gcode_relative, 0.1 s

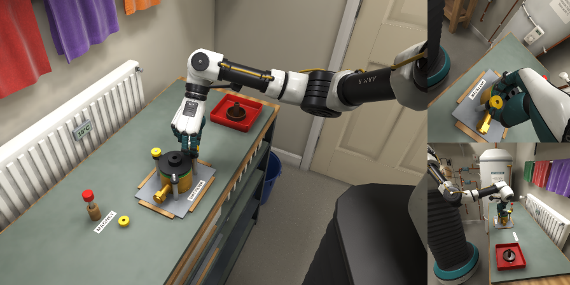R 420 -420 136, 0 0 -100, 27 96 0, 19, tips 15 29 124, 24 62 125, 6 63 125, -11 43 56, -22 42 51. Base. Camera 336 234 756, 3 -74 -67, -100 -6 2

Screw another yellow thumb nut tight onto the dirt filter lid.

G91 G1 X0.4 Y0.0 Z-1.7 A0.0 B0.0 C-0.3 S4.1
